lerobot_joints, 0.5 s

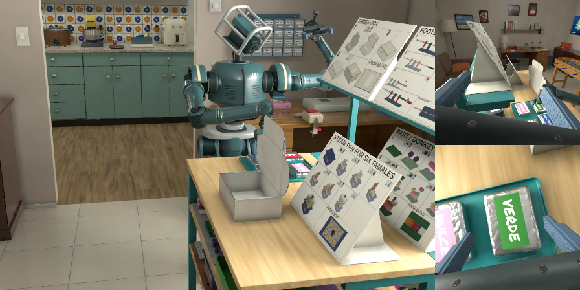R joints 71 8 -70 80 -137 92 63, 577 2 71, 46 -2 -89, -2 -100 2, 110. L joints 38 88 68 125 -69 100 25, 179 349 535, 98 -20 -7, -21 -95 -21, 110. Torso joints 362. Base. Camera 2384 -622 739, -93 21 -31, 21 98 2
{"right_j1.pos": 71.4, "right_j2.pos": 8.3, "right_j3.pos": -69.9, "right_j4.pos": 80.3, "right_j5.pos": -137.2, "right_j6.pos": 92.2, "right_j7.pos": 63.5, "right_grip.pos": 100, "left_j1.pos": 38.5, "left_j2.pos": 88.1, "left_j3.pos": 67.7, "left_j4.pos": 125.1, "left_j5.pos": -69.3, "left_j6.pos": 100.2, "left_j7.pos": 24.5, "left_grip.pos": 100, "t1.pos": 362.4, "forward.pos": 0.0, "left.pos": 0.0, "turn_left.pos": 0.0}

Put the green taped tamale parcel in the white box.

{"right_j1.pos": 69.3, "right_j2.pos": 7.1, "right_j3.pos": -71.6, "right_j4.pos": 71.8, "right_j5.pos": -139.0, "right_j6.pos": 84.8, "right_j7.pos": 60.4, "right_grip.pos": 100, "left_j1.pos": 38.5, "left_j2.pos": 88.1, "left_j3.pos": 67.7, "left_j4.pos": 125.1, "left_j5.pos": -69.3, "left_j6.pos": 100.3, "left_j7.pos": 24.5, "left_grip.pos": 100, "t1.pos": 362.4, "forward.pos": -0.1, "left.pos": 0.1, "turn_left.pos": 0.0}
